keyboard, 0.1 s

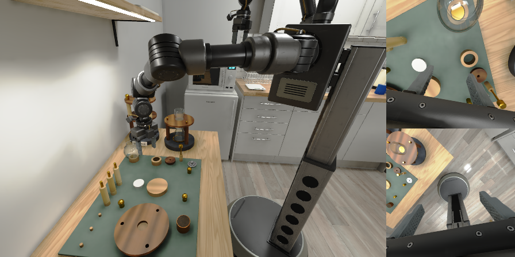R 240 35 995, 0 100 0, 61 0 79, 110. L -200 468 665, 0 100 0, 65 0 76, 66. Base. Camera 1361, 2 47 88, 100 -3 0

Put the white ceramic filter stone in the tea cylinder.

L> a5 f12 s18 e1
